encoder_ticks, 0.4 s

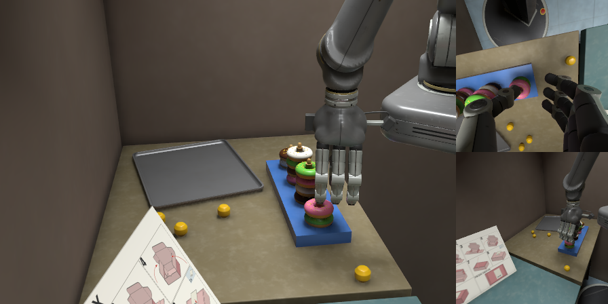R joints -107 18 -44 145 -143 -28 106, 191 280 135, 0 0 -100, -46 89 0, 45, tips 0 -35 176, 30 33 178, 0 33 178, -30 33 178. Torso joints 809. Camera -207 1144 629, 56 -72 -40, -80 -60 -3
834,2249,1551,3701,426,1727,3255,45,0,-35,176,30,33,178,0,33,178,-30,33,178,809

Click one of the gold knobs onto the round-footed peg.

882,2335,1771,3644,473,1798,3179,40,0,-32,176,30,32,178,0,31,177,-30,31,178,809
